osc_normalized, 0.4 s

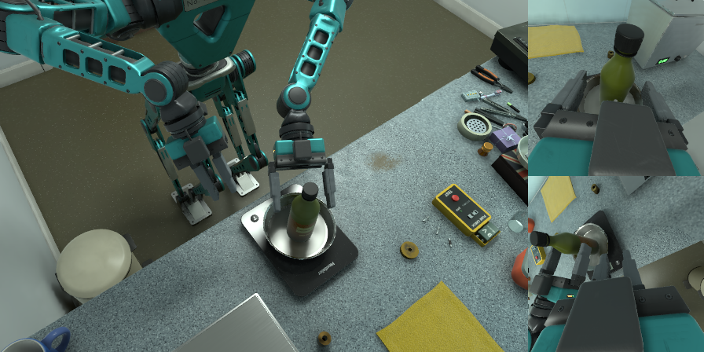R 582 -275 170, 64 8 -76, -27 -90 -33, 24. L 676 -153 129, 81 -46 -36, -50 -87 0, 94. Camera 911 -454 782, -42 35 -84, 58 81 5

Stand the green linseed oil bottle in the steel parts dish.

[0.000, 0.000, 0.000, 0.000, 0.000, 0.000, 0.48, -0.358, 0.200, 0.302, 0.000, 0.000, 0.000, -1.00]
